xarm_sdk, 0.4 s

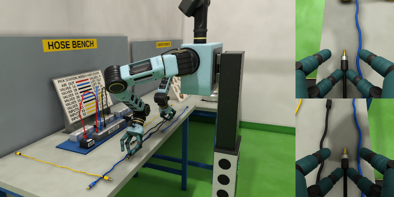R 321 -279 46, 1 -65 -76, -100 -1 0, 40, tips 19 -28 131, 19 28 131, -19 10 132, -19 -9 132. L 316 264 46, -1 64 -76, 100 0 -1, 40, tips 19 28 131, 19 -28 131, -19 -10 131, -19 9 131. Base. Camera -218 1145 574, 43 -87 -25, -90 -43 -2
right.set_servo_cartesian([321.0, -279.3, 46.1, 179.7, -40.3, -89.0])
right.set_gripper_position(307)
right.move_thumb(18.6, -28.4, 131.0)
right.move_index(18.6, 28.1, 131.4)
right.move_middle(-18.6, 9.9, 131.9)
right.move_ring(-18.6, -9.1, 131.8)
left.set_servo_cartesian([316.1, 264.0, 45.6, -179.5, -40.1, 89.8])
left.set_gripper_position(304)
left.move_thumb(18.6, 28.2, 131.3)
left.move_index(18.6, -28.0, 131.0)
left.move_middle(-18.6, -9.7, 131.5)
left.move_ring(-18.6, 9.4, 131.4)
base.move(0.0, 0.0, 0.0)

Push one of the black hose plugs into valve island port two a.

right.set_servo_cartesian([321.7, -277.2, 81.8, 179.6, -14.8, -89.1])
right.set_gripper_position(305)
right.move_index(18.6, 27.6, 131.3)
right.move_middle(-18.6, -6.9, 124.7)
right.move_ring(-18.6, 7.4, 123.8)
left.set_servo_cartesian([316.5, 261.1, 81.6, -179.9, -14.3, 90.4])
left.set_gripper_position(306)
left.move_index(18.6, -28.2, 131.0)
left.move_middle(-18.6, 7.0, 123.6)
left.move_ring(-18.6, -7.3, 123.5)
base.move(0.1, 0.0, 0.0)
